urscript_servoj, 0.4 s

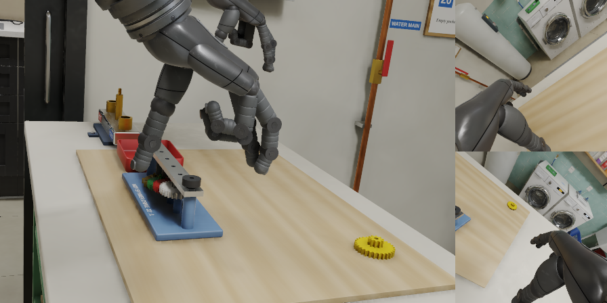R joints 12 102 2 133 80 -64 48, 372 -341 197, 0 0 -100, 100 0 0, 96, tips 15 -12 123, 24 105 124, 6 106 125, -10 40 69, -22 39 60. L joints 99 30 -81 86 65 -83 56, 592 115 229, 0 0 -100, -100 0 0, 96, tips 15 12 123, 23 -106 124, 6 -106 125, -10 -40 67, -21 -39 60. Torso joints 294. Base. Camera 194 -827 355, 37 89 -28, 93 -36 10
servoj([0.2066, 1.7853, 0.0346, 2.3173, 1.4007, -1.1100, 0.8439]) # right
rq_move(0) # right
set_thumb([0.015, -0.012, 0.123]) # right
set_index([0.024, 0.105, 0.124]) # right
set_middle([0.006, 0.106, 0.125]) # right
set_ring([-0.010, 0.040, 0.069]) # right
set_little([-0.022, 0.039, 0.060]) # right
servoj([1.7359, 0.5208, -1.4069, 1.5057, 1.1300, -1.4410, 0.9760]) # left
rq_move(0) # left
set_thumb([0.015, 0.012, 0.123]) # left
set_index([0.023, -0.106, 0.124]) # left
set_middle([0.006, -0.106, 0.125]) # left
set_ring([-0.010, -0.040, 0.067]) # left
set_little([-0.021, -0.039, 0.060]) # left
set_torso([0.294])
set_base([0.000, 0.000, 0.0000])

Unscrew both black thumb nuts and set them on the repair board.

servoj([0.2999, 1.7342, -0.0578, 2.3105, 1.3919, -1.1255, 0.8803]) # right
set_index([0.024, 0.106, 0.124]) # right
set_middle([0.005, 0.106, 0.125]) # right
set_ring([-0.010, 0.040, 0.066]) # right
set_ring([-0.010, -0.040, 0.066]) # left
set_little([-0.021, -0.039, 0.059]) # left
set_base([0.000, 0.000, -0.0001])
